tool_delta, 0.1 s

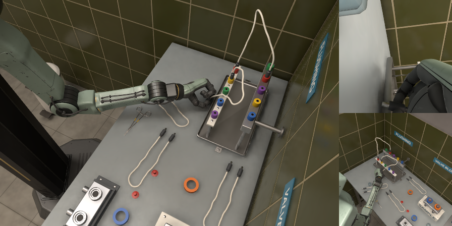R 181 885 645, 73 64 -26, 54 -29 79, 0, tips 20 42 126, 25 68 130, 8 53 78, -14 50 69. Base. Camera 1770, 0 83 55, 100 0 0

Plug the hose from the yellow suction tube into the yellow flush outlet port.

R485506485t507526485i505473481m500501498r500501498 B500500500
